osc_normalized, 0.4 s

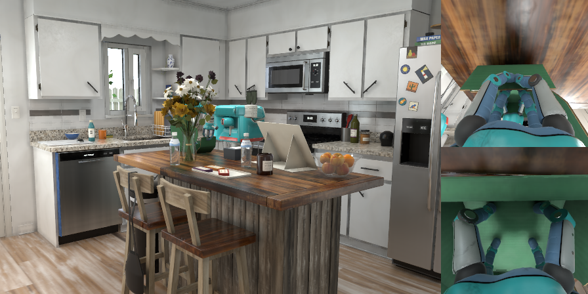R 462 -70 945, 0 0 -100, -70 72 0, 80, tips 0 -47 123, 47 0 123, 0 47 123, -47 0 123. L 473 168 1044, 0 -19 -98, 72 68 -13, 0, tips 0 6 122, 7 0 122, 0 -8 122, -8 0 123. Base. Camera 2311 2412 1340, -65 -75 -12, -75 66 0

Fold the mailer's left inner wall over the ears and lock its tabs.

[0.000, 0.000, 0.000, 0.000, 0.000, 0.000, -0.36, 0.000, 0.000, 0.000, 0.000, 0.000, 0.000, 0.000, 0.000, 0.000, 0.008, 0.000, -0.003, -0.005, -0.111, 0.046, 0.237, -0.001, 0.010, 1.00, 0.000, 0.000, 0.000, 0.000, 0.000, 0.000, 0.000, 0.000, 0.000, 0.000, 0.000, 0.000, 0.000, 0.000, 0.000]
